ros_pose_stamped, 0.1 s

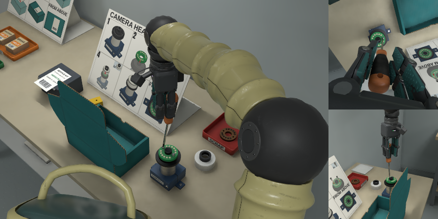R 604 220 1071, 1 0 -100, 71 70 1, 32. Camera -58 -207 1832, 60 39 -70, 54 -84 1
pose: {position: {x: 0.6041, y: 0.2197, z: 1.0708}, orientation: {x: 0.386, y: 0.922, z: 0.001, w: 0.005}}
gripper: {position: 0.0318}

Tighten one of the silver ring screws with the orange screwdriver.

pose: {position: {x: 0.6022, y: 0.2208, z: 1.0716}, orientation: {x: 0.134, y: 0.991, z: 0.001, w: -0.002}}
gripper: {position: 0.0225}
